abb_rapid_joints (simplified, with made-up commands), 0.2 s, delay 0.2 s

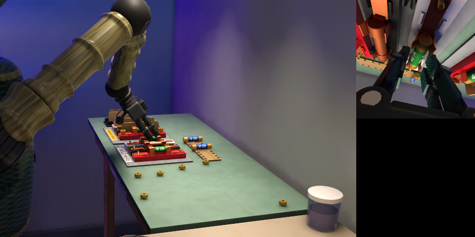R joints 128 -15 55 94 -89 -58 -67, 695 305 65, 57 -8 -82, 12 99 -1, 32. Torso joints 563. Base. Camera -19 -1398 621, 42 87 -26, 90 -43 3
MoveAbsJ [127.6,-15.1,54.8,94.3,-88.5,-58.3,-66.7], v10, fine, tool0;
g_MoveTo 31.5;
Set_torso [562.9];
Set_base [0.0,0.0,0.0];

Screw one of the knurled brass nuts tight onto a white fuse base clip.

MoveAbsJ [129.7,-10.5,57.3,97.9,-85.7,-58.7,-70.4], v200, fine, tool0;
g_MoveTo 37.0;
Set_base [0.1,0.0,0.0];
